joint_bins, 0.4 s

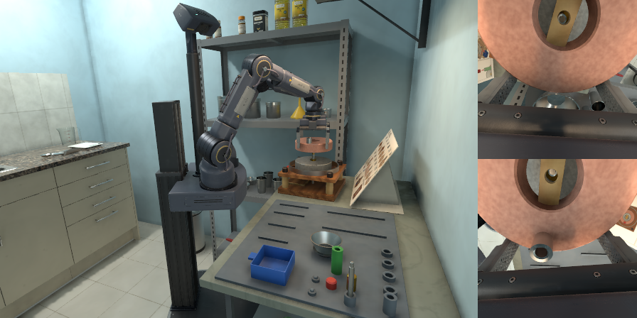R joints -39 41 -14 81 -11 71 -41, 480 -17 229, -2 -4 -100, 96 -28 0, 110. L joints 2 39 30 81 -39 77 -70, 523 125 230, 1 2 -100, -96 29 0, 110. Torso joints 548. Base. Camera 180 -1244 503, -2 97 -25, 100 1 -5

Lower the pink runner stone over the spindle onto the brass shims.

130 133 128 132 128 119 129 255 131 131 126 134 125 119 129 255 128 128 128 128
